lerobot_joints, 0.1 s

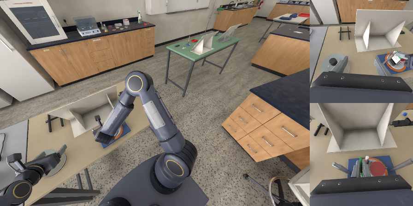R joints -14 56 25 112 60 -58 125, 514 22 111, 74 1 -67, 1 -100 0, 7. L joints 55 13 40 135 -28 -17 165, 466 256 200, 80 -21 -57, -25 -97 0, 81. Torso joints 592. Base. Head -37 49. Camera 35 -46 743, 52 -40 -75, -61 -80 0
{"right_j1.pos": -14.5, "right_j2.pos": 56.0, "right_j3.pos": 24.7, "right_j4.pos": 112.4, "right_j5.pos": 59.9, "right_j6.pos": -58.1, "right_j7.pos": 125.1, "right_grip.pos": 6, "left_j1.pos": 55.5, "left_j2.pos": 13.2, "left_j3.pos": 39.7, "left_j4.pos": 134.7, "left_j5.pos": -27.6, "left_j6.pos": -17.2, "left_j7.pos": 165.0, "left_grip.pos": 74, "t1.pos": 591.8, "forward.pos": 0.0, "left.pos": 0.0, "turn_left.pos": 0.0, "pan.pos": -37.3, "tilt.pos": 48.6}

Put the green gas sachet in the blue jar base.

{"right_j1.pos": -14.3, "right_j2.pos": 56.6, "right_j3.pos": 24.4, "right_j4.pos": 112.3, "right_j5.pos": 59.1, "right_j6.pos": -58.2, "right_j7.pos": 125.6, "right_grip.pos": 0, "left_j1.pos": 55.5, "left_j2.pos": 13.2, "left_j3.pos": 39.7, "left_j4.pos": 134.7, "left_j5.pos": -27.6, "left_j6.pos": -17.2, "left_j7.pos": 165.0, "left_grip.pos": 74, "t1.pos": 591.9, "forward.pos": -0.1, "left.pos": -0.1, "turn_left.pos": 0.0, "pan.pos": -37.3, "tilt.pos": 48.6}
